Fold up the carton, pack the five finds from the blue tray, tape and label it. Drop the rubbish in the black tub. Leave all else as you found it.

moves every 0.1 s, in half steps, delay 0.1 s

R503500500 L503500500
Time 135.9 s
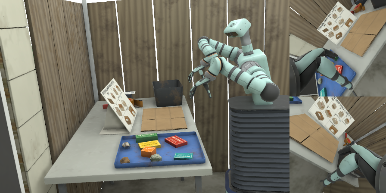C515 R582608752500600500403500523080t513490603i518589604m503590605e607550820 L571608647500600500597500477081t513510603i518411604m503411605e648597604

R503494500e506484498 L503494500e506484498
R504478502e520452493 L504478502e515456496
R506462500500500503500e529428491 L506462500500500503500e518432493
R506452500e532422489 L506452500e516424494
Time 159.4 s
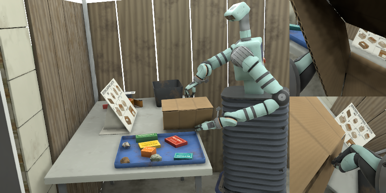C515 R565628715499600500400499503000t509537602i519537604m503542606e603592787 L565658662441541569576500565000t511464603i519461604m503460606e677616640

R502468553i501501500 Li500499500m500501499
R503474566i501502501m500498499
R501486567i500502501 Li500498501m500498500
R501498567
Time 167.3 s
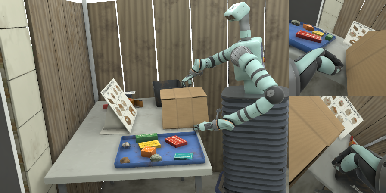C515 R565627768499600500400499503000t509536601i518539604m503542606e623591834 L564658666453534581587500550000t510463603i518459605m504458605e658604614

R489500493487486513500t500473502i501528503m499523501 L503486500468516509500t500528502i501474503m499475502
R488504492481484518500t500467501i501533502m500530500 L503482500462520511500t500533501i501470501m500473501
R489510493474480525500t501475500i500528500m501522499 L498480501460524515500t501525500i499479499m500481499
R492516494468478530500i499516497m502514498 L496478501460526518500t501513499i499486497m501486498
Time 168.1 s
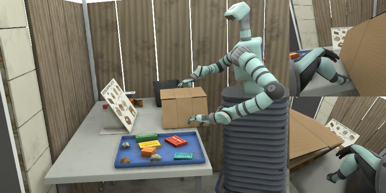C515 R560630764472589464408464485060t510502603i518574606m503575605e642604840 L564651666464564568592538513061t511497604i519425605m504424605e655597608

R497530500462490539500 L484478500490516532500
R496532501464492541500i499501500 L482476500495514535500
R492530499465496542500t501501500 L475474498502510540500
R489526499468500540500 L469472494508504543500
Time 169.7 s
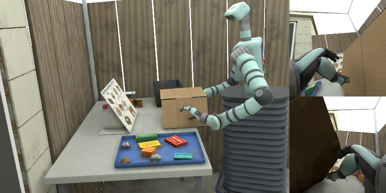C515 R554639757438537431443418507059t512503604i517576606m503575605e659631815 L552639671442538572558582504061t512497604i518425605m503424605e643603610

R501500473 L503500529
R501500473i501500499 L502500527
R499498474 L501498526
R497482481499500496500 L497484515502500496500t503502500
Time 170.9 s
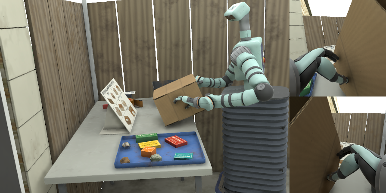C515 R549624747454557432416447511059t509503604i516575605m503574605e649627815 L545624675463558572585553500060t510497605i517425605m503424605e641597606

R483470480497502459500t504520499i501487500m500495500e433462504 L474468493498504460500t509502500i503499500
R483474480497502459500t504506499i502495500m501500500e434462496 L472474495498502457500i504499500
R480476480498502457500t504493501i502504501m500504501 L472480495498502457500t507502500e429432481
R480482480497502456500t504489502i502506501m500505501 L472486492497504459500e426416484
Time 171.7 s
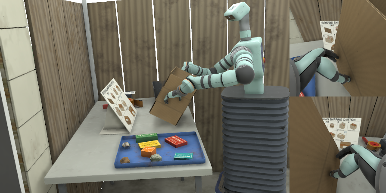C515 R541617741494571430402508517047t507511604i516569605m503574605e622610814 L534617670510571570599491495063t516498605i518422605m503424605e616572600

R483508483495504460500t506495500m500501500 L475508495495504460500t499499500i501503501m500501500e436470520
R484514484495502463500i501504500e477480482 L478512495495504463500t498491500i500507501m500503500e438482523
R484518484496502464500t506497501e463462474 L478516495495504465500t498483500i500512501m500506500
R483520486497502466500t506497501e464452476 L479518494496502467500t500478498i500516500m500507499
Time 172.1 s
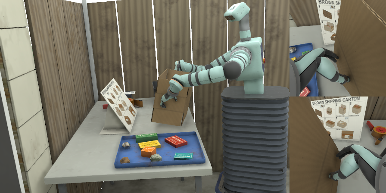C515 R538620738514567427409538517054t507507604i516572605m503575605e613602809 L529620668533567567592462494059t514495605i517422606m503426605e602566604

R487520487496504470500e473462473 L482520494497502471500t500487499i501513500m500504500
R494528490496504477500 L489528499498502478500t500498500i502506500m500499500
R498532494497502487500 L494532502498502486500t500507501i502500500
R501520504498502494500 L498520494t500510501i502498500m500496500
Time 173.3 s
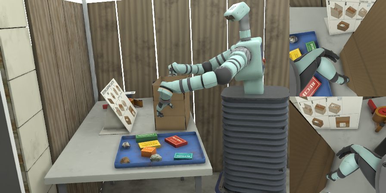C515 R536627747526560425420557518060t512503605i518575605m503575605e610597809 L523627656547560564582443493060t512497604i518424605m503425605e592573610

R503500500
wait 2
R504500502 L504498502
R505500503
hold
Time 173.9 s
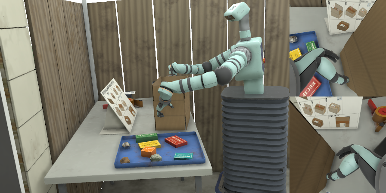C515 R537627747526560425420557518060t512503605i518575605m503575605e611597810 L523627656547560564582443493060t512497604i518424606m503425605e593573610

hold
hold
R503496500 L503496500
R503486500e500482497 L503486500e500490500
R503474500e502466496 L504474502e501480502
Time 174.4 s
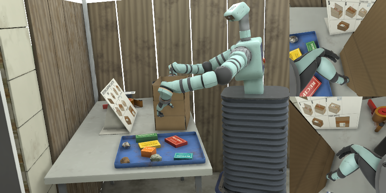C515 R537625747526560425420557518060t512503605i518575605m503576605e611596810 L523626656547560564582443493060t512497604i518424606m503425605e593572610

R503462500e504454492 L504462502e503472503
R503456500e504450492 L503456500e503468503
R503450500501500502500e504446492 L503450500e501464502
R504454502e505450493 L503454503e501464502
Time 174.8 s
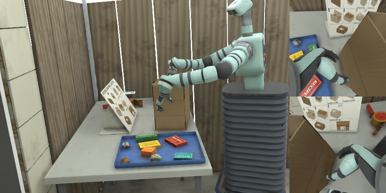C515 R537617747526561425420557518060t512503605i518575605m503576605e611588809 L523617656547560564582443493060t512497604i518424606m503425605e593567610

R503460503e505452491 L501458502e501464502
R501462502e504454489 L503460500e500466503
R503460500e504454489 L504462502e501466502
R503462500e505454491 L501462502e500466503
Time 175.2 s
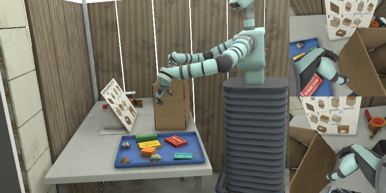C515 R537607747526561425420557518060t512503605i518575605m503576605e612577807 L523607656547560564582443493060t512497604i518424606m503425605e593558610

R503460500e504452492 L501460502e500464503
R501462502e504454492 L503460500e501462502
R503462503e504456492 L503460500e501464502
R504460502e504456492 L504460502e501464502
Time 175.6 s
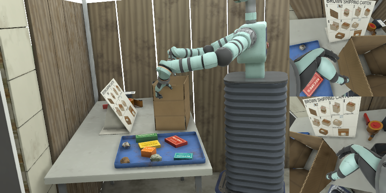C515 R537598747526561425420557518060t512503605i518575605m503576605e613566805 L523598656547560564582443493060t512497604i518424606m503425605e594550611

R503460500e502454490 L504460502e501460502
R503460500e502454490 L503458500e500460503
R503458500499500498500e502454493 L501456502e500460503
R504460502e502458493 L503460503e500462503
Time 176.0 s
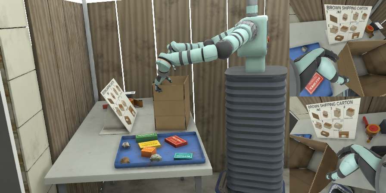C515 R537589747526561425420557518060t512503605i518575605m503576605e614556803 L523589656547560564582443493060t512497604i518424606m503425605e594541611

R503470503e504464492 L504470502e500466503
R501482502e504472492 L503480500e498476504
R503492500e502490496
hold
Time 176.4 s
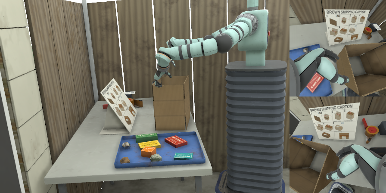C515 R537583747526560425420557518060t512503605i518575605m503576605e614548802 L523583656547560564582443493060t512497604i518424606m503425605e594534612

hold
hold
hold
R503498500
B505497507
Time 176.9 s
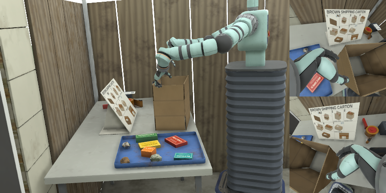C515 R537583747526560425420557518060t512503605i518575605m503576605e614548802 L523583656547560564582443493060t512497604i518424606m503425605e594534612

B513491520
B522484534
B531479546
B539474556
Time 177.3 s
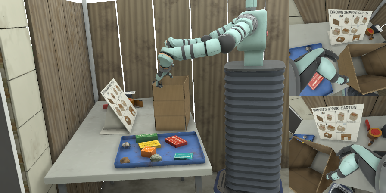C515 R533583744531561427419557514060t512503605i518575605m503576605e606548804 L525583652543560567582443498060t512497604i518424606m503425605e597534614

B544471564
B547470569
B548469571
B546470568
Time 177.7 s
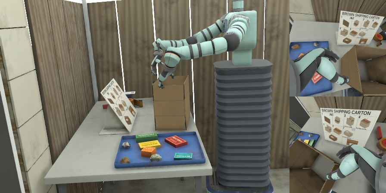C515 R517583738544560434418557497060t512503605i518575605m503576605e579548809 L527583646530560574581443514060t512497604i518424606m503425605e606534621

B542473562
B536476553
B528481542
B519487529
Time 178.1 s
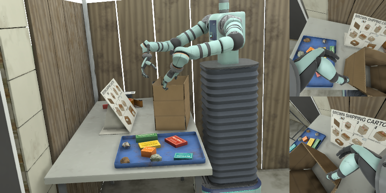C515 R503583727556560443420558482060t512503605i518575605m503576605e551548809 L530583639515560578577443529060t512497604i518424606m503425605e614534629

B509493514
hold
hold
hold
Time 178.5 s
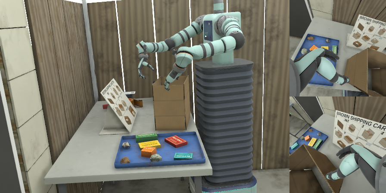C515 R500583723559560447421558478060t512503605i518575605m503576605e543548809 L532583637511560579575443533060t512497604i518424606m503425605e616534632

hold
hold
hold
hold
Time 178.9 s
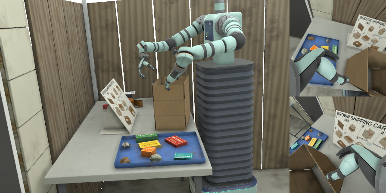C515 R501583723559560446421557478060t512503605i518575605m503576605e543548808 L532583637511560579575443533060t512497604i518424606m503425605e615534632

hold
Ri500501500
Rt500494499i500508498m500504499
Rt500482497i500520494m500514497
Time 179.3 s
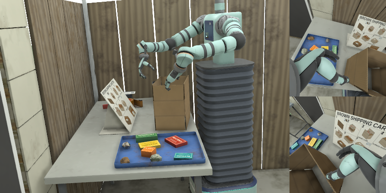C515 R501583723559560446421557478060t512503605i518576605m503576605e543548808 L533583637511560579575443533060t512497604i518424606m503425605e615534632

Rt499473490i500529488m500523492
Rt499473487i500527486m500529488
Rt500481487m500521490
Rt501490491m500514492
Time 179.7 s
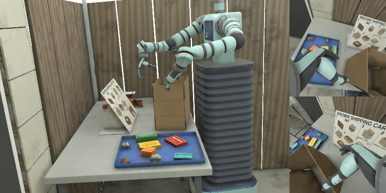C515 R501583723559560446421557478080t512479598i518602595m503597599e543548808 L532583637511560579575443533060t512497604i518424606m503425605e615534632

hold
hold
R510502502495492509500t500503503i500496503m500497502 L498500504498502504500t500494500i500503499m500504500
R520504502491482518500t500506505m500497502 L494502508498504510500t500493500i500504499m500505500
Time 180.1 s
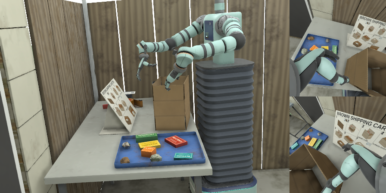C515 R501583723559561447421556477080t513469589i518610590m503610591e543549809 L532583637511560579575443533060t512497604i518424606m503425605e615534632

R528504502488474526500t500502502i500499502m500498502 L492504512496504514500i500504500m500505500
R532504504486470533500t500505503i500497502m500498501 L490508513494506515500t500494500i500506500m500505500
R535504507485468536500t500516509i500489506m500493503 L487510513496508517500t500495500i500506500m500505500
R537506510484468537500t500501501i500497502m500499501 L487512513494510518500i500505500m500505500
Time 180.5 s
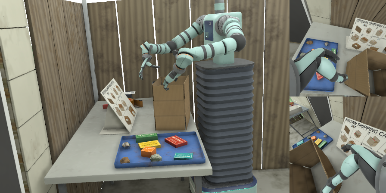C515 R506584724556567452417539459080t513473593i518607592m503608593e545554814 L530584639508563577581451532048t512490604i518429605m503430605e616537633

R537506510484468537500t500508504i500492504m500496502 L487518516493512519500t500496500i500505500m500505500
R539504512485468538500t500491495i500506497m500503499 L486518517493512519500t500497500i500505500m500505500
R539504512485468541500t500493496 L486520517493514519500t500496500i500505500m500505500
R539506512486470543500 L487522519494518521500i500504500m500505500
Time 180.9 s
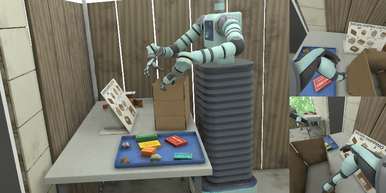C515 R514585725545578456423509436080t513480597i518600597m503604595e550563821 L527588641506568573590464526037t512486604i518436605m503436605e616542634

R539508512489472543500 L485524523494520521500t500497500i500504500m500505500
R539510512489472543500 L485526526493520519500t500496500i500504500m500505500
R539514509492472543500 L484526531491522521500i500504500m500505500
R539520506495474544500 L484526537491526521500t500496500i500504500m500505500
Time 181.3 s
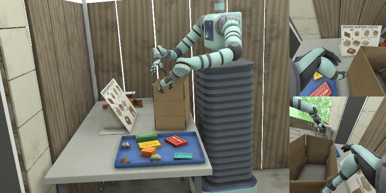C515 R521587728527586457442479421080t513472593i518606593m503606594e557570828 L523594646506572569597480513028t512482604i518441605m503442605e613550638

R538526502498474544500 L483528543491528518500t500497500i500504500m500505500
R536532496500476544500 L484528550493530516500t500496500i500504500m500505500
R532538489502480540500 L487524556494528515500i500504500m500505500
R527536485503482534500 L490518553496524514500t500496500i500504500m500505500
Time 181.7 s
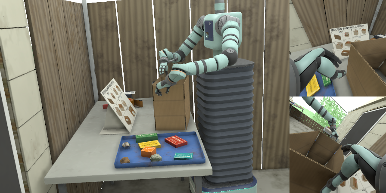C515 R528593728504591459469462413080t513472593i518606593m503606594e563575832 L519600655509577563600494493019t513478604i518446605m503448605e608557643

R516524492503490519500 L494510534498514507500t500496500i500504500m500505500
Lt500496500i500504500m500505500
Lt500496500i500504500m500505500
R501500502500500500500 Lt500496500i500504500m500505500
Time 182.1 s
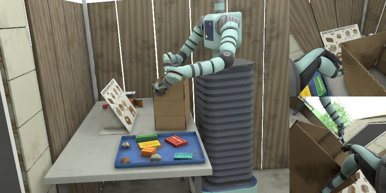C515 R532598726493591460483459410080t513472593i518606593m503606594e565577831 L518603662512579560598500481010t513474604i518450605m503454605e605560646

Lt500496500i500505500m500503500
Lt500496500i500505500
R497496490 L502496509501502502500t500496500i500505500
R491490471 L502490522t500496500
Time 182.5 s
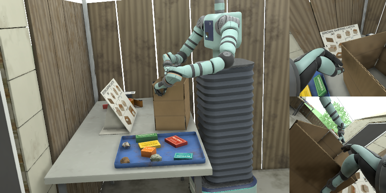C515 R532598726493591460483459410080t513472593i518606593m503606594e565577831 L518603662512579560598500481000t513470604i518455605m503458605e605560646

R490490464 L504490530t500496500
R493494467e498498463 L506494532t500496500
R496500467e502500462 L508498538t501490496i499508497m500504498
R495506463500502503500e498496460 L509504545t503476488i498517492m501508495
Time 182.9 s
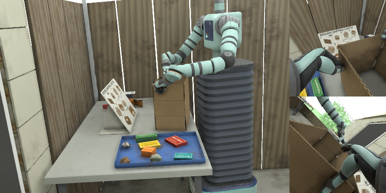C515 R529597717493591460483459410080t513472593i518606593m503606594e563575822 L518601668512579561598500481000t513466605i518458606m503458605e608560645

R495512463e496496461 L510512546t502486494i499510496m501504498
R495518465t499501500 L510522546500502500500t502494498i500504498m500501499
R494524468502502499500 L508528540t501499500i500501500m499499501
R495528473504502499500t499502501 L507530533500502500500i501500500
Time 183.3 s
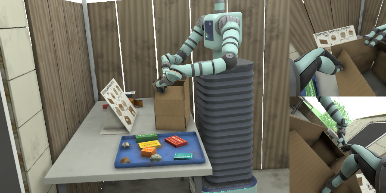C515 R528600710492592461482460410080t513471591i518606593m503606594e562574814 L520604677512579560598501480000t511465604i517460605m504460604e610563647

R495534475512502498500 L506532526502502499500t504483492i499511495m500505497
R496542477523502496500t499503502 L507532520502504499500t506470482i498520488m501510494
R496546480532502494500e485468448 L506530513t507464476i497524485m501510494
R497548484535502492500t499504503e473454447 L505524509500502500500i498523485
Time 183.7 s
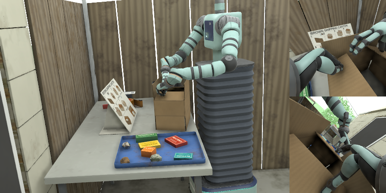C515 R527606706494596471480471407080t513471591i518606593m503606594e561571807 L521609681513579560598500478000t510463603i517461604m503462603e609566649

R498544491533502493500e473448449 L504516505500502500500t508467478
R496538495529502494500t500505503e481454453 Li498519487
R497526500520502496500t500505503e492468465 L500480497m500510495
L498436486
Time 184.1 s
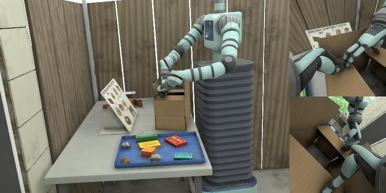C515 R526615704499600496478496403080t513471591i518606593m503607594e556561795 L521611682514579560597501477000t511462603i517464603m504461603e609567650

Rt500505503 L502404477t506470481i498516490m500508496
Rt500503503i500497502 L512400477t504477486i500512493m500505497
Rt500507505i500494503m500496502 L530408483501500504500t503486492i500508496m499503499
Rt500512507i500491504m500494502 L549418490499500511500t501494496i502502499m499500500
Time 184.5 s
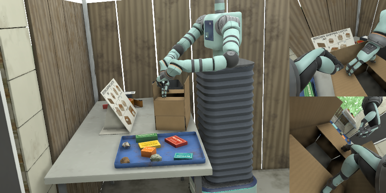C515 R526616704500600500477500403080t513472592i518606594m504608593e555559794 L522593678514579560597500477000t511460602i517463603m504461604e611558643

R501506502t500511507 L559438502499498524500t501502500i504497502m499498502
Rt500509505i500496502m500496502 L558464514500496537500t501503500i505496502m500498502
Rt500505503 L552484522499494545500
Ri500499501 L546498524498494551500
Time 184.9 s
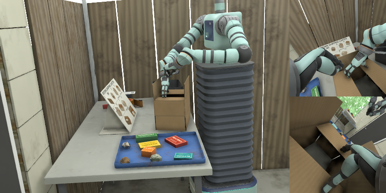C515 R526616704500600500477500403080t512477595i518600596m504604594e555559794 L535579678494581558595522480000t510463602i520459605m502458606e634556640

Rt500502501i500501500m500500501 L543504524497494552500
Rt501500500i500502499 L543508524498492551500t501486494i498510496m501505497
Rt500498499i500503498 L543510524498492551500t503473484i497519489m502511493
Rm500501500 L542510525497492552500t505469479i495521487m501512492
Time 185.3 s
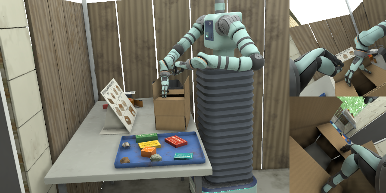C515 R526616704500600500477500403080t512477595i518601596m504605595e555559794 L542579683464575556583553483000t510463601i521460605m502458606e648569653

Rt500498499i500503499 L542510525497492552500t502480487i498511493m501511493
Rt501498499i500502499 L539510525497492552500t499489493i501506497m497508496
L537510526498492551500t497495497i502501500m496503499
Rt501498499 L539512528497494549500t497503500i504496502m497501500e512522610
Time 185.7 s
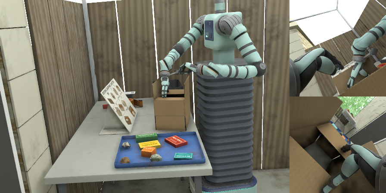C515 R526617704500600500477500403080t512475594i518605594m503605595e555559794 L551580688434555551557581486000t511456599i516466602m504458605e660583682

L528524531496494545500t498508502i506493503m501500501e501514585
Rm500501500 L512546537498496535500
L497546531500498521500
L486528517499500508500i500498501
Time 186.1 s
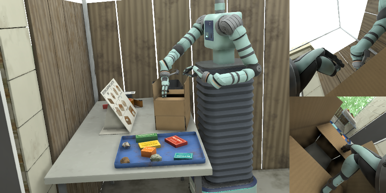C515 R526617704500600500477500403080t512474594i518605594m503605595e555559794 L556585694417530546527595487000t511459599i521461604m502458606e660587703

Rt500499499 L481516508
L477510506499500496500i499501500
Ri500501499 L474510506498500494500i498501500m500501499
L467512507498500494500t497504501
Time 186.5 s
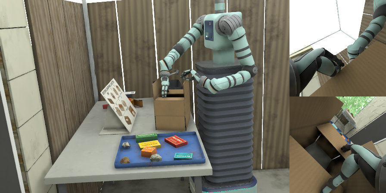C515 R526617704500600500477500403080t512473593i518605594m503606595e555559794 L552588697415528545524596486000t510460599i521459605m502457607e656589705

Rt501500500 L462516508498500494500i499502499
Rt501503502i500498501m500499500 L461518509i499502499m501502499
Rt501505504i500496503m501498501 L458522509498500494500e473508486
Rt501507504i500495503m501497501 L458528509495500488500e480504470
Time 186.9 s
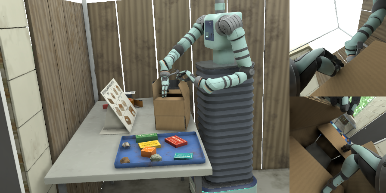C515 R526616704500600500477500403080t512474593i518605593m503606594e555559794 L545590698416531545527595484000t510458599i520459605m501456606e650590704

Rt501507504 L461534509493500485500t497505502e485502463
Rt501504503i500499501 L464538510493500485500m501503498e485500460
Rt501502502i500501500m500499501 L468544509492500484500e487498453
Rt501500500i500502499 L472550507489500481500e487496453
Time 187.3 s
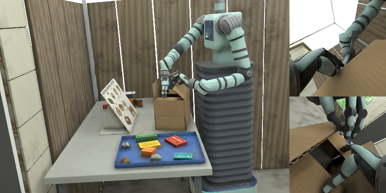C515 R526616704500600500477500403080t512476595i518602596m504606594e555559794 L536598701420542543537591479000t510459599i520459605m502456607e645591694

L478554505488500479500e487496466
Rt500500499i500502499m499500500 L484556503489500478500e486500486
Rt499500500 L487546503492498484500t498498499i499506498m501506497e486502496
Rt499499500i500501499 L494524502496498493500
